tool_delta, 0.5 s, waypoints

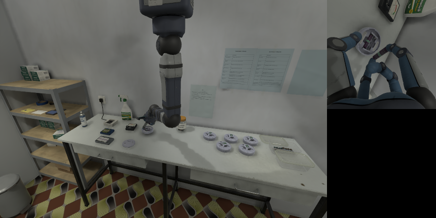R -139 569 1057, -28 71 65, 48 -48 74, 30, tips 0 -67 146, 26 0 153, 0 -21 94, -34 -1 155. Base. Camera 693, -1 40 92, 100 2 0

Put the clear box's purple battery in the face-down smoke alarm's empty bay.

R500501528524475496499t500500500i486500495m500500500r515500497 B500500500
